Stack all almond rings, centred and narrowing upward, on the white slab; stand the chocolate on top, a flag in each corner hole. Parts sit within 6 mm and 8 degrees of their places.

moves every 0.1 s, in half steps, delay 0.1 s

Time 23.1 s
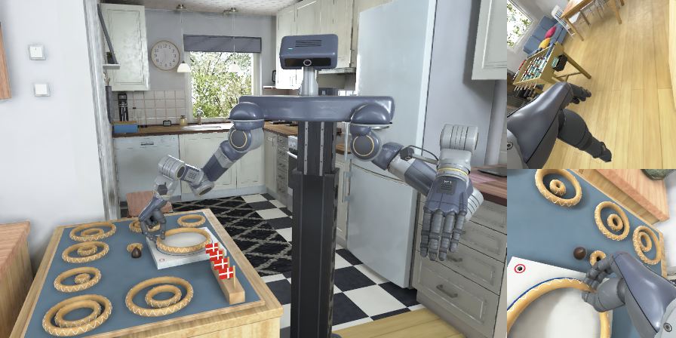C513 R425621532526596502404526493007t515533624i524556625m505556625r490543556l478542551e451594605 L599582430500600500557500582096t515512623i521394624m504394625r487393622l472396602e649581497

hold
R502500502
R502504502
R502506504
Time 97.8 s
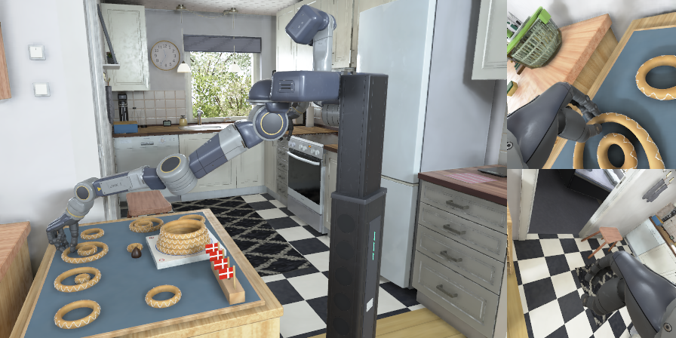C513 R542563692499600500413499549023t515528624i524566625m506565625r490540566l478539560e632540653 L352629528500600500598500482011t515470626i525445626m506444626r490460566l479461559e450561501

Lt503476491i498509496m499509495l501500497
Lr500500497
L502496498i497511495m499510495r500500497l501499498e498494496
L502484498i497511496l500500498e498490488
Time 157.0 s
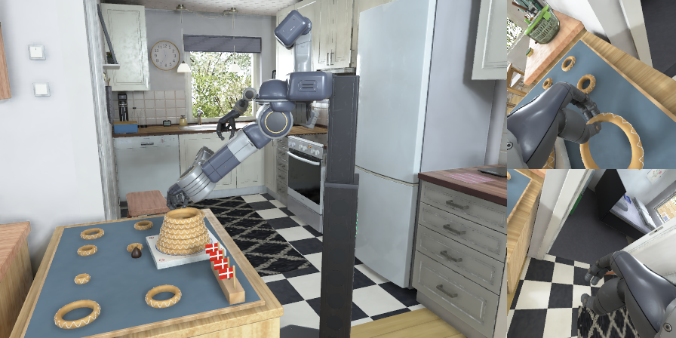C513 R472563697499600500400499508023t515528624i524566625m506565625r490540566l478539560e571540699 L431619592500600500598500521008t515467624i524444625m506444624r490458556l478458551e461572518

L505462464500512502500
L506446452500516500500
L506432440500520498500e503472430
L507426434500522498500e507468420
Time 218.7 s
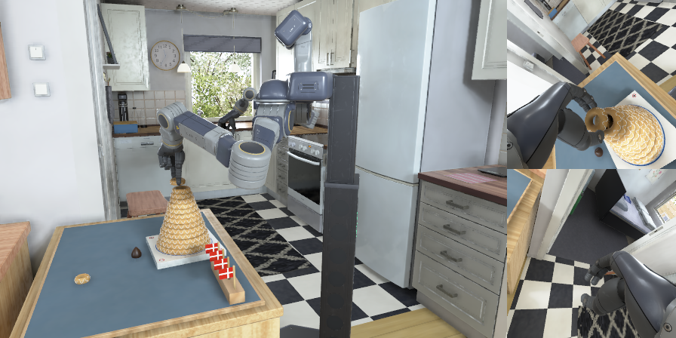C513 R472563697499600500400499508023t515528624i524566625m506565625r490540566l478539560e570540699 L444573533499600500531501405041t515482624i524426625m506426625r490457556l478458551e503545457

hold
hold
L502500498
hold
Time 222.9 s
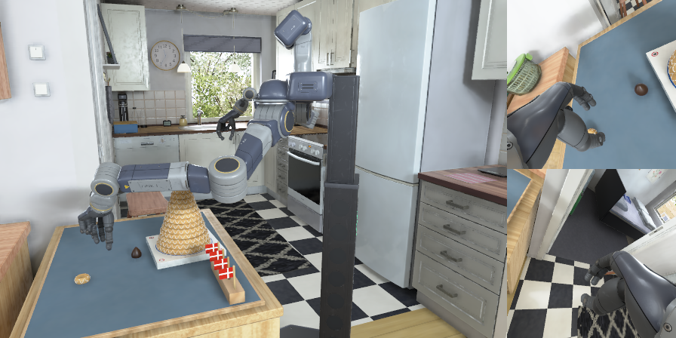C513 R472563697499600500400499508023t515528624i524566625m506565625r490540566l478539560e571540699 L395610492500600501569500428050t515486625i524421626m507421625r490460566l479461560e488556467

L454550460500488502500
L467534473500492502500
L481520483498494502500
hold
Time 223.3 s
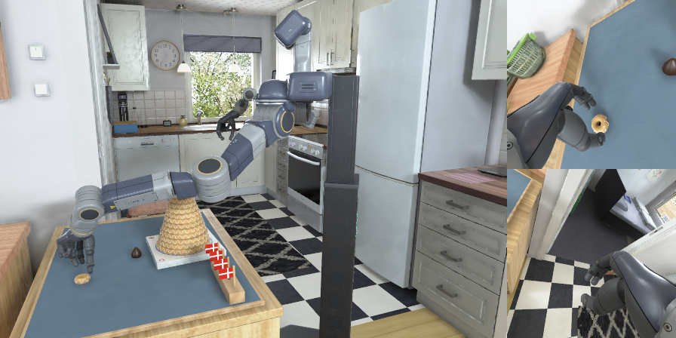C513 R472563697499600500400499508023t515528624i524566625m506565625r490540566l478539560e571540699 L385622483500600500575500434050t515486625i524421626m507421625r490460566l479461560e477557474

L500500498
hold
hold
hold
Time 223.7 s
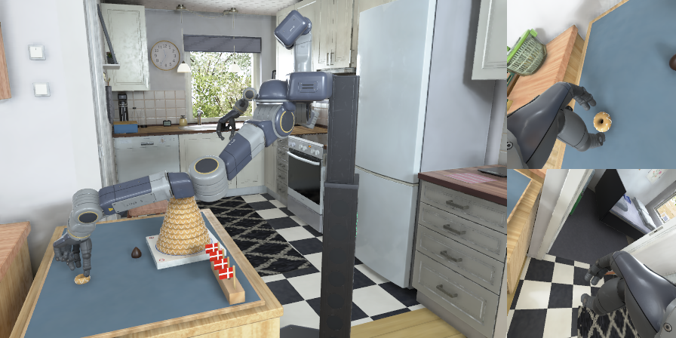C513 R472563697499600500400499508023t515528624i524566625m506565625r490540566l478539560e571540699 L384623482500600500576500435050t515486625i524421626m507421625r490460566l479461560e476558475

hold
L504498502
L504496502
hold
hold
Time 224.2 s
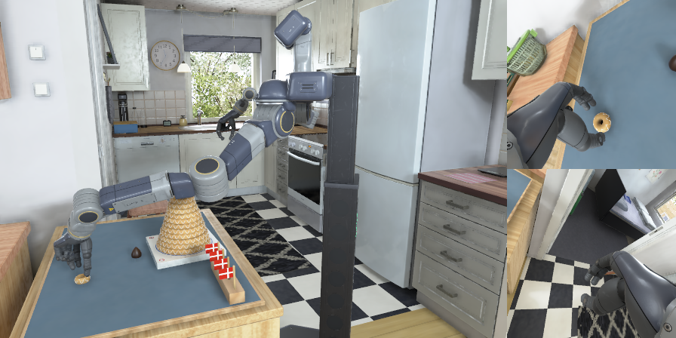C513 R472563697499600500400499508023t515528624i524566625m506565625r490540566l478539560e571540699 L384623482500600500576500435050t515486625i524421626m507421625r490460566l479461560e477558475

hold
L502506500502500500500
L502516500
L502520500
L502520500
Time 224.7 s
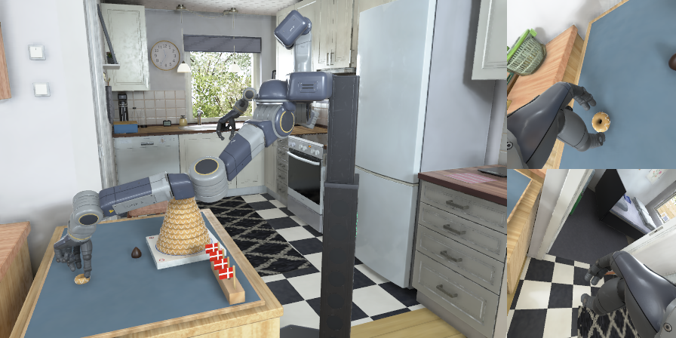C513 R472563697499600500400499508023t515528624i524566625m506565625r490540566l478539560e571540699 L384624482500600500576500435050t515486625i524421626m507421625r490460566l479461560e476558476

L502518500
L502514502
L504508500
hold
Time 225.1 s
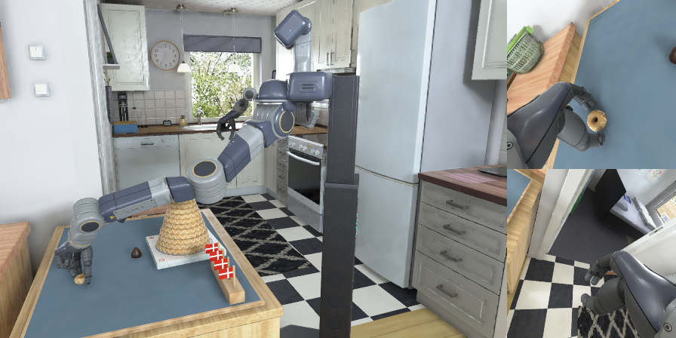C513 R472563697499600500400499508023t515528624i524566625m506565625r490540566l478539560e571540699 L384629482500600500576501435050t515486625i524421626m507421625r490460566l479461560e475560478

L502498500
Lt500496500i500504500m500504500
Lt500495500i500505500m500505500
Lt500495500i500505500m500505500
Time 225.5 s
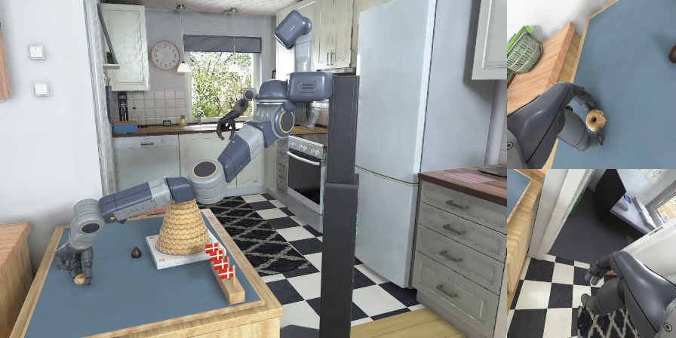C513 R472563697499600500400499508023t515528624i524566625m506565625r490540566l478539560e571540699 L384629482500600500576500435047t515485625i524423626m507423625r490460566l479461560e475560478

Lt500495500i500506500m500505500
Lt500495500i500505500m500505500
Lt500495500i500506500m500505500
Lt500495500i500506500m500505500
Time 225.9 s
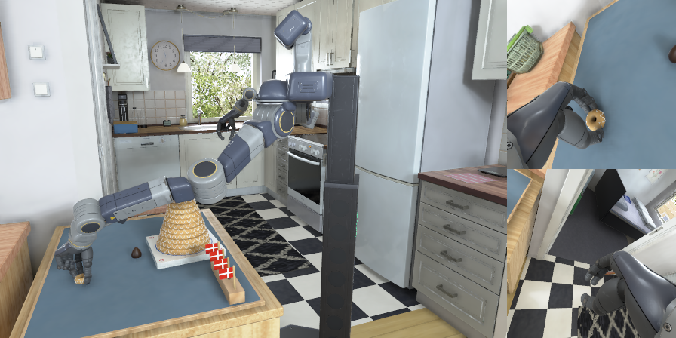C513 R472563697499600500400499508023t515528624i524566625m506565625r490540566l478539560e571540699 L384629482500600500576500435036t515480625i524429626m506429625r490460566l479461560e475560478

Lt500498500i500501500m500501500
Lt500493498i500502499m500502499r500500499
Lt501488497i499504498m500504498r500500497l500500498
L502498500t501485497i499507499m499506498l501500497
L502486500i499507499m499507498r500500497
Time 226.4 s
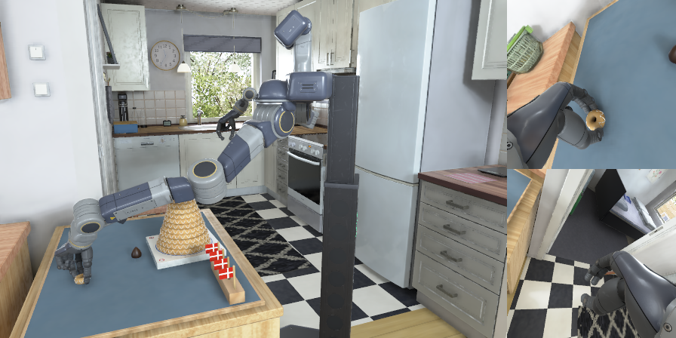C513 R472563697499600500400499508023t515528624i524566625m506565625r490540566l478539560e571540699 L384629483500600500576500435032t515478624i524431625m507430625r490460565l479461558e475560478

L506472502500502500500r500500497l501499497
L518452511500504500500i499507498m500507498r500500497
L531438523500506500500t501487497r500500497l500500498e538484461
L549430538500510500500r500500497l500500498e548482456
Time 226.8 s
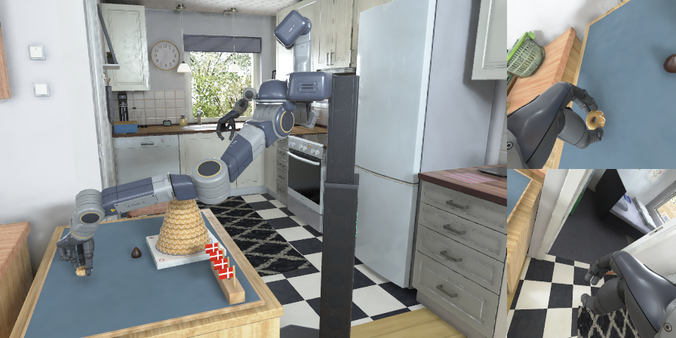C513 R472563697499600500400499508023t515528624i524566625m506565625r490540566l478539560e571540699 L386621484500600500575500434032t515478624i524431626m506431625r490460561l479460555e478559475

L560430546500514500500
L562430550500516500500r500499498l500499498
L562430552502516498500
L562432552502516498500e535480475
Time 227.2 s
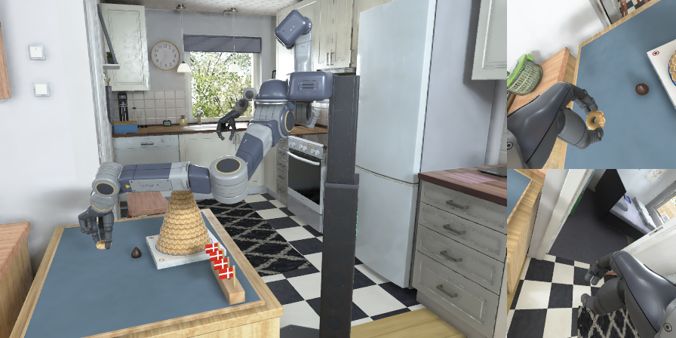C513 R472563697499600500400499508023t515528624i524566625m506565625r490540566l478539560e571540699 L399606494499600500567500426032t515478624i524432625m506431625r491460558l479460553e490556466

L562432552500516498500r499499499l500499499e531476477
L564432553500516500500e527478481
L564432551502514500500e525480485
L564434551502514498500r500499499l500499499e521480487
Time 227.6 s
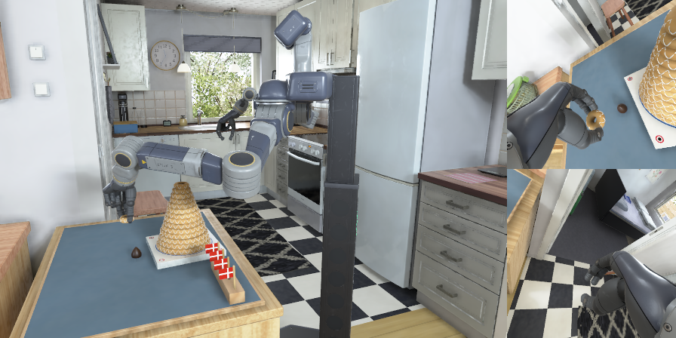C513 R472563697499600500400499508023t515528624i524566625m506565625r490540566l478539560e570540699 L413591506499600500558500419032t515478624i524432625m506431625r490459557l478459552e497551461

L562434552502516498500e512476488
L562436552500516500500e508476490
L564436553500516500500r500498499e508476490
L566438553502516498500e500474494
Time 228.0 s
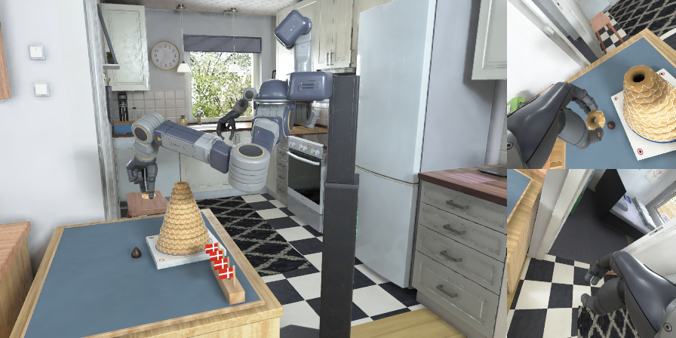C513 R472563697499600500400499508023t515528624i524566625m506565625r490540566l478539560e570540699 L425579516500600500550500413032t515478624i524432625m506431625r490458556l478458551e501546458

L566444553502516498500e500476494
L566472553500516500500e504490496
L562498550500516500500e504504500
L545508538502512498500
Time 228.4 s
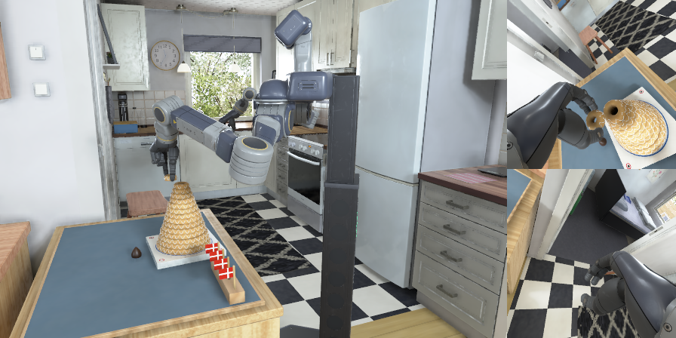C513 R472563697499600500400499508023t515528624i524566625m506565625r490540566l478539560e570540699 L441568529500600500537500407032t515478624i524432625m506431625r490457556l478458551e503542456

L527508521502506498500
L514504509500502500500
hold
hold
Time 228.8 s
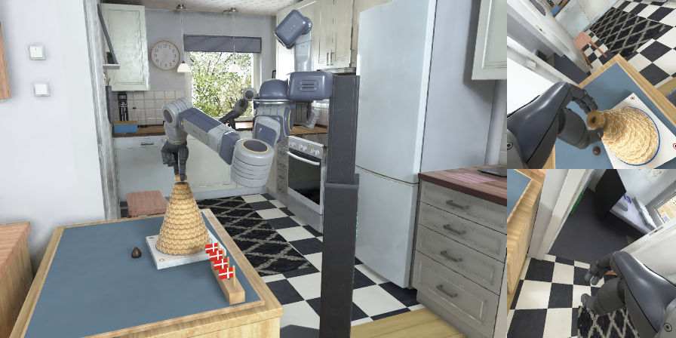C513 R472563697499600500400499508023t515528624i524566625m506565625r490540566l478539560e570540699 L446569534500600500533500406032t515478624i524432625m506431625r490457556l478458551e503544457

hold
hold
L502500498
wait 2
L502506498
L502510498
L502510498
